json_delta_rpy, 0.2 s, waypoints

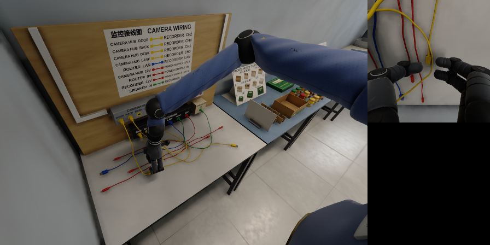R 723 -54 62, 3 14 -99, -98 22 0, 24, tips 0 -24 158, 15 23 160, -15 23 160. Base. Camera 288 185 822, 51 -53 -68, -68 -73 6

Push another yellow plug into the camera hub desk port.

{"arm": {"position": {"x": 2.5, "y": 4.2, "z": -1.2}, "rotation": {"roll": -0.7, "pitch": 0.3, "yaw": 1.2}, "thumb": {"thumb_x": 0.0, "thumb_y": 0.1, "thumb_z": 0.0}, "index": {"index_x": 0.0, "index_y": 0.5, "index_z": 0.1}, "middle": {"middle_x": 0.0, "middle_y": 0.2, "middle_z": -0.1}}}
